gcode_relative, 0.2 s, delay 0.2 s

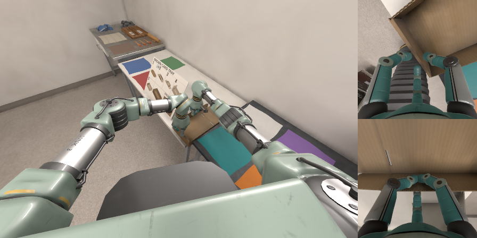R 637 -219 841, 6 3 -100, 6 100 3, 0, tips 0 -6 145, 6 3 146, -10 5 145. L 479 -95 884, 1 0 -100, 45 -89 0, 29, tips 0 22 147, 19 -11 147, -20 -12 147. Base. Head -10 52. Camera 102 -14 1500, 60 -11 -79, -17 -98 0

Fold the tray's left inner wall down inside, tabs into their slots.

T1 G91 G1 X0.0 Y0.0 Z0.0 A0.0 B0.0 C0.0 S5.8
T1 M100 (thumb) 0.0 1.7 -1.8
T1 M100 (index) -2.8 -0.9 -2.8
T1 M100 (middle) 2.7 -0.9 -2.7
T2 G91 G1 X1.1 Y-2.2 Z1.6 A0.0 B0.0 C0.0 S12.0
T2 M100 (thumb) 0.0 -3.3 0.0
T2 M100 (index) -3.1 1.8 0.1
T2 M100 (middle) 3.0 1.8 0.2
